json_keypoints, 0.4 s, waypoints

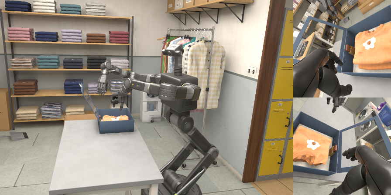R 480 -354 232, 0 1 -100, 50 87 0, 96, tips 15 -12 123, 21 105 124, 4 106 126, -13 106 121, -28 104 103. L 485 -11 202, 18 -1 -98, -35 93 -7, 36, tips 15 -12 124, 15 -81 125, 6 -43 74, -10 -40 66, -22 -39 59. Base. Camera 998 1548 713, -41 -87 -26, -91 42 4
{"right": {"points": [480.2, -355.2, 351.9, 451.1, -404.7, 231.7, 508.8, -304.1, 232.2], "thumb": [14.8, -12.4, 122.9], "index": [20.7, 105.5, 124.2], "middle": [3.7, 106.1, 125.6], "ring": [-12.8, 106.4, 121.4], "little": [-27.9, 103.7, 102.6]}, "left": {"points": [464.1, -10.3, 320.3, 475.5, 14.8, 200.2, 494.9, -37.2, 204.1], "thumb": [15.2, -11.7, 124.1], "index": [15.0, -81.2, 125.2], "middle": [6.2, -43.4, 74.2], "ring": [-10.0, -40.3, 65.6], "little": [-21.7, -38.7, 59.4]}, "base": [0.0, 0.0, 0.000]}

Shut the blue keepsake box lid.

{"right": {"points": [480.5, -355.1, 351.9, 451.5, -404.7, 231.7, 509.1, -304.1, 232.2], "thumb": [14.7, -11.8, 122.7], "index": [20.6, 105.7, 124.5], "middle": [3.6, 106.1, 125.6], "ring": [-12.7, 106.6, 121.3], "little": [-28.0, 104.6, 102.4]}, "left": {"points": [495.2, 103.9, 310.9, 464.6, 117.9, 192.4, 494.8, 71.0, 192.2], "thumb": [14.5, -11.5, 124.1], "index": [15.0, -81.4, 125.2], "middle": [6.2, -43.5, 74.3], "ring": [-10.0, -40.5, 65.2], "little": [-21.5, -38.7, 59.5]}, "base": [0.0, 0.1, 0.000]}
